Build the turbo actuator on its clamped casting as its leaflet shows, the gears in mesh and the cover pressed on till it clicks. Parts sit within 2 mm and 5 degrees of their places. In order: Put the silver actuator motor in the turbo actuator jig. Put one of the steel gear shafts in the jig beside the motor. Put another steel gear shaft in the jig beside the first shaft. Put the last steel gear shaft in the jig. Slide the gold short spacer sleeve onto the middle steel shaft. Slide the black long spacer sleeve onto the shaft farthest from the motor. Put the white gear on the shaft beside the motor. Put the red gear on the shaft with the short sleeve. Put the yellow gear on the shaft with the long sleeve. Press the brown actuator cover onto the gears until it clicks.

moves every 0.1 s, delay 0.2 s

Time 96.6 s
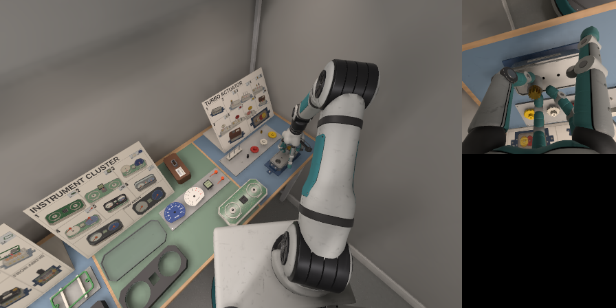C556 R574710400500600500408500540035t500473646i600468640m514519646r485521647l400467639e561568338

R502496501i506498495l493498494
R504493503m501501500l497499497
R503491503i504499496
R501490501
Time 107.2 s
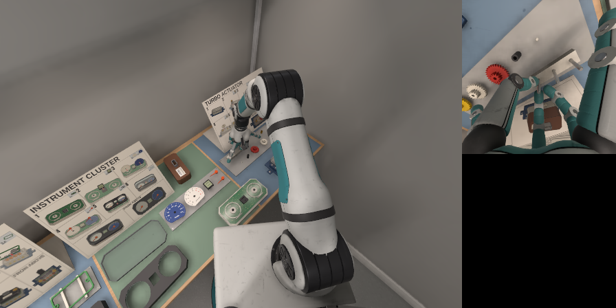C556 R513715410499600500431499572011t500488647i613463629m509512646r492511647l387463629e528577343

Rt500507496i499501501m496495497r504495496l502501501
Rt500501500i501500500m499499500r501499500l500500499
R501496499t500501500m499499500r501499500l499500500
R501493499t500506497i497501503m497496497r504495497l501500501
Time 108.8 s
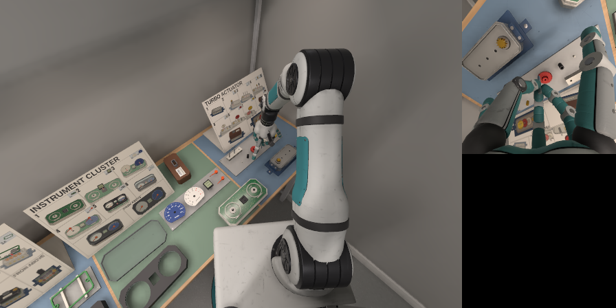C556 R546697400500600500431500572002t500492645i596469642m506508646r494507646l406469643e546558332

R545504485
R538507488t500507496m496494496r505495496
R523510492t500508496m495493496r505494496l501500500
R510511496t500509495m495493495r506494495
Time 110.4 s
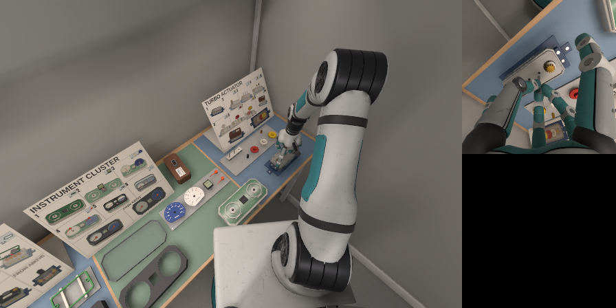C556 R567703393500600500431500572002t500492646i589471645m506508646r495507646l411471645e557559332

R500502500500500501500r503497498
R501507500500500503500t500506497m496495497r504496497l499500500
R502508499t500508495m495493495r505494495
R502506499t500509495
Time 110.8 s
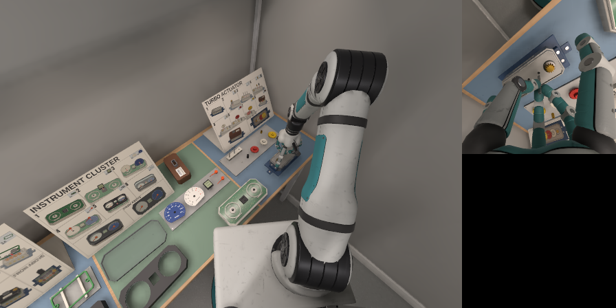C556 R567703394499600500431499572002t500492645i589471645m506508646r494507646l411471645e557559332

R501504499t500508495r505495496
R500503499m494493495r505495496l501500500
R500503499t500509495r505494496
R500504499
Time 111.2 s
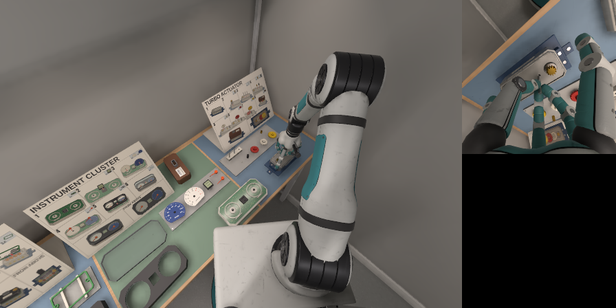C556 R568707393497600500431498572002t500492645i589471645m506508646r495506645l411471645e558562334

R500503499
Rt500508495
Rm495493495r505495496
Rt500506496m495494496
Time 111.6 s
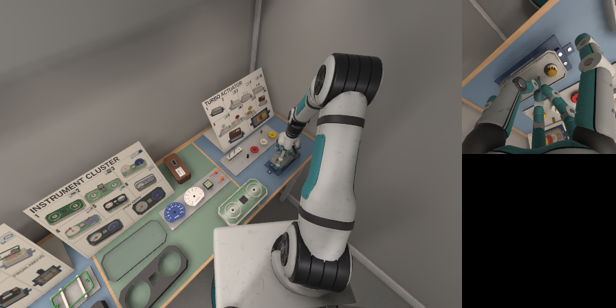C556 R567708393497600500431498572002t500492645i589471645m506508646r495507646l411471645e558563335

Rr504496497
R501501499t500506497m496495496
R501504499t500507496m495494496
R500506499r505495497
R500506499
R500504499t500503498m498497498r502498498
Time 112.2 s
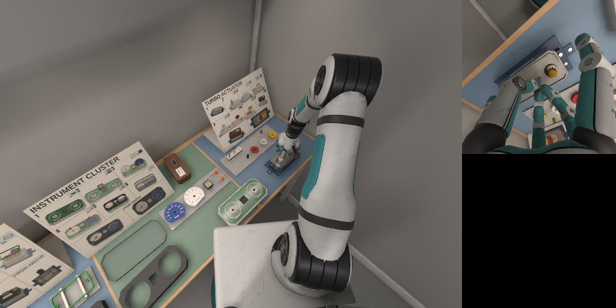C556 R568709393497600500431498572002t500492645i589471645m506508646r495507646l411471645e558564336

Rt500500501m500500499r500500499
Rt500499500m500501500r500501500
Rm500501500r500501500
Rt500499499m500501500r499501500
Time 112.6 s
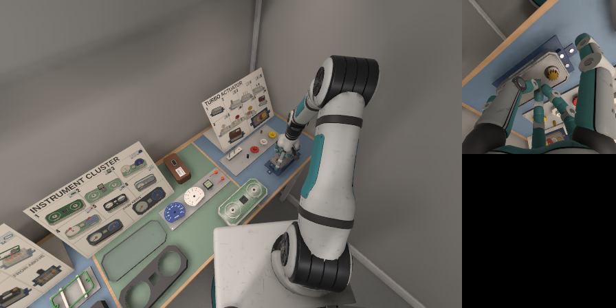C556 R567711393497600500431498572004t500491646i589471645m507509646r494507646l411471645e558565336

Rm501501500
Rt500497500m502502500r498503500
hold
Rt500496500i511496494r498503500l489496494
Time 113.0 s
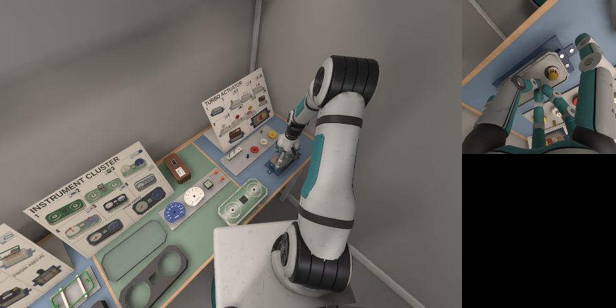C556 R567711393497600500431498572006t500490645i589471645m507510646r493508646l411471645e558565336

Rt500497501i513495492l487496492
Ri516494490m500501501r499502501l484495490
Ri514495490l486496490
Ri510497492l490497492
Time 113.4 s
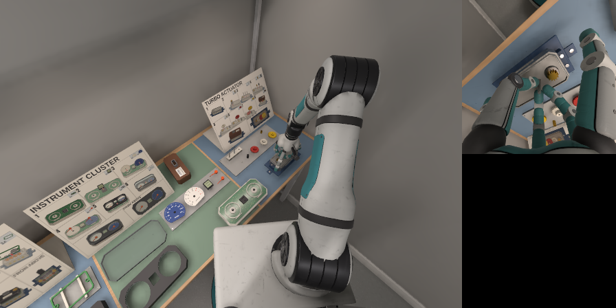C556 R567711393497600500431498572013t500485646i599468639m509511646r491511646l401468639e558565336

Rl494498495
Ri503499497l496499497
hold
R500495499
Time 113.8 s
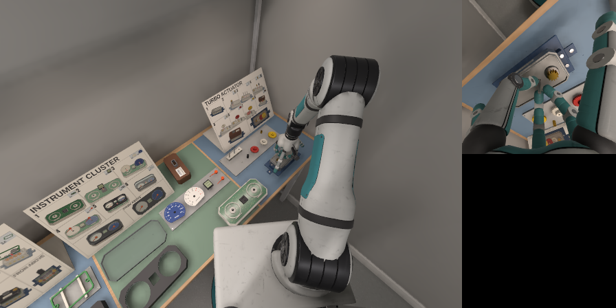C556 R567711393497600500431498572015t500485647i611464631m509512647r491512647l390464631e558565336

R500490499
R501483499
R498479499t500499500m501501500r500501500
R489478501
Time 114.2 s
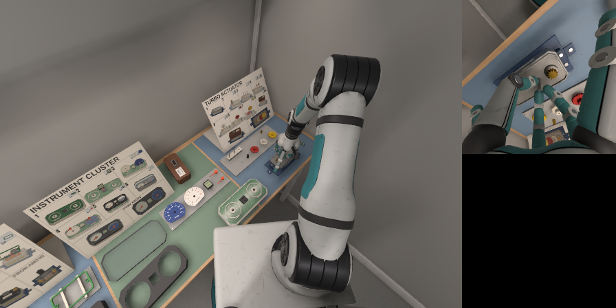C556 R567709393497600500431498572015t500485647i612463629m509512647r491512647l387464629e558563335

R478481503t500499500
R464487506
R453493508
R449496508
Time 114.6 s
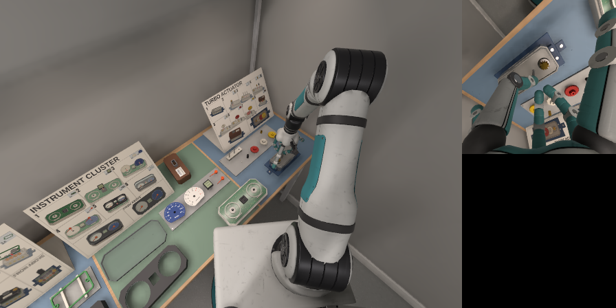C556 R562701394497600500431498572016t500484647i612463629m510513647r491513647l387464629e555558332

R449498508500500500500
R449499508
R449500508500500500500
R449502508500500499500
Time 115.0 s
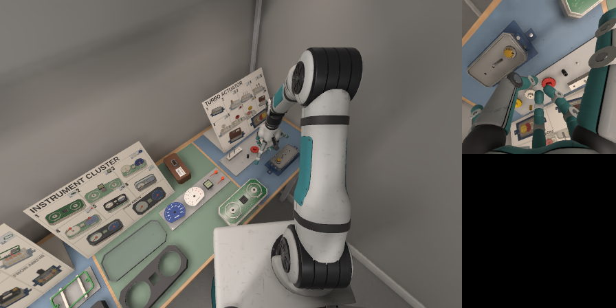C556 R539699399498600500431499572017t500484647i612463629m510513647r491513647l387464629e541559333

R449505508
R452510508
R459517507
R475526504501500500500
